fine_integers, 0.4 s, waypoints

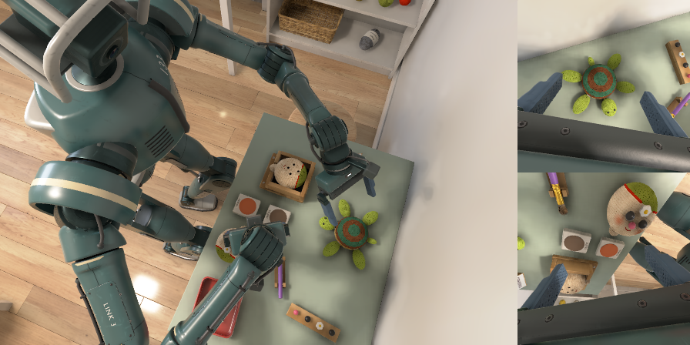R 342 -172 139, -13 34 -93, -94 -35 0, 110. L 560 -76 151, 45 -43 -78, -70 -72 0, 110. Base. Camera 385 -348 946, -7 37 -93, 99 17 0
34245,-17154,13910,-23824,16454,4526,10951,56003,-7559,15085,25511,-10349,8939,11000,0,0,0

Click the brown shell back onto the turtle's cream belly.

done
